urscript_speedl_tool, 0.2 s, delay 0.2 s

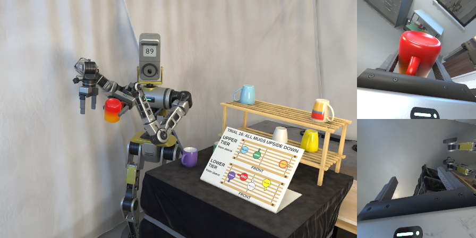R -438 475 1701, -7 100 -1, 24 3 97, 100. L -308 465 1660, -44 36 -82, -89 -29 35, 77. Base. Camera 784, 1 29 96, 100 -3 0

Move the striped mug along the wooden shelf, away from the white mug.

speedl(in_tool([-0.003, -0.004, 0.001, 0.00, 0.00, 0.00]), a=5) # right
rq_move(23) # right
speedl(in_tool([0.001, -0.003, -0.001, 0.00, 0.00, 0.00]), a=5) # left
rq_move(129) # left
set_base([0.000, 0.000, 0.33])
